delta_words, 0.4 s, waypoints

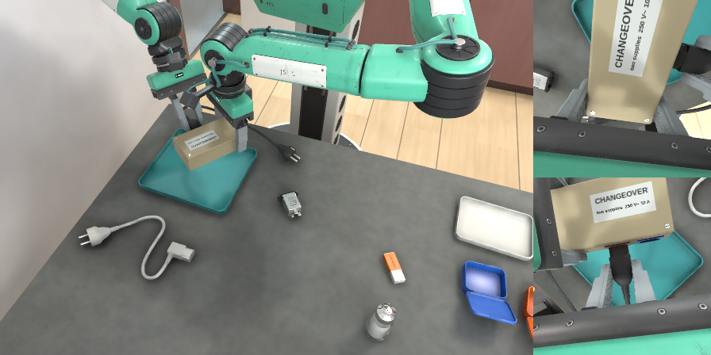R -161 613 664, 25 89 -39, -84 0 -54, 24. L -76 623 636, -2 100 -1, -55 0 84, 72. Camera 745, 0 77 64, 100 0 0

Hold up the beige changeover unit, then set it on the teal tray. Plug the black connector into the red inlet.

R right 6 up 2 near 10 tipnear 2 tipright 1 close 24 L left 3 away 5 tipaway 1 cw 3 close 10
